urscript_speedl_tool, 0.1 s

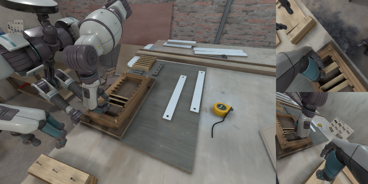R -302 342 197, 0 100 0, 100 0 8, 53, tips 21 21 153, 30 94 155, 6 95 155. L -183 417 427, 33 79 52, 34 -61 71, 0, tips 22 -48 152, 30 -69 154, 6 -69 154. Base. Camera 525, -5 65 76, 100 8 0

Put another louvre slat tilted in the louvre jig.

speedl(in_tool([0.000, 0.000, 0.000, 0.00, 0.00, 0.00]), a=5) # right
rq_move(142) # right
set_thumb([0.000, 0.000, 0.000]) # right
set_index([0.000, 0.000, 0.000]) # right
set_middle([0.000, 0.000, 0.000]) # right
speedl(in_tool([-0.006, -0.004, 0.033, -0.12, 0.02, 0.03]), a=5) # left
rq_move(255) # left
set_thumb([0.000, 0.000, 0.000]) # left
set_index([0.000, 0.000, 0.000]) # left
set_middle([0.000, 0.000, 0.000]) # left
set_base([0.000, 0.000, 0.00])
